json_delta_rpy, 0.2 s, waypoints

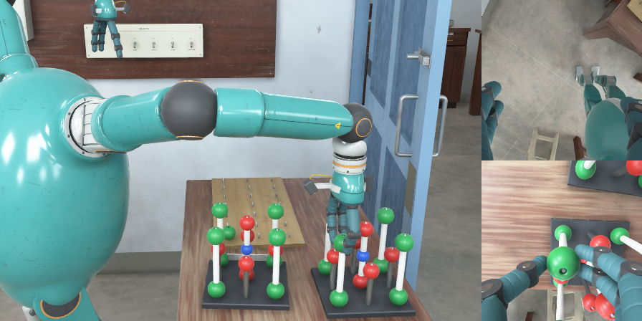R 308 -631 145, 0 -1 -100, 48 88 -1, 28, tips 0 -23 145, 12 22 146, -12 22 146. L 295 326 389, 0 0 -100, 0 -100 0, 126, tips 0 75 145, 12 -74 147, -12 -74 147. Base. Camera -440 -1275 657, 58 74 -34, 79 -61 1

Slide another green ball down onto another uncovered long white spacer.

{"right": {"position": {"x": -0.3, "y": -0.3, "z": -0.2}, "grip": 0.10, "thumb": {"thumb_x": 0.0, "thumb_y": 5.5, "thumb_z": -1.5}, "index": {"index_x": 0.0, "index_y": -4.2, "index_z": -1.2}, "middle": {"middle_x": 0.0, "middle_y": -4.8, "middle_z": -1.4}}, "left": {"position": {"x": -0.2, "y": 0.0, "z": 0.0}}, "base": {"forward": -0.2, "left": -0.1, "turn_left": 0.0}}
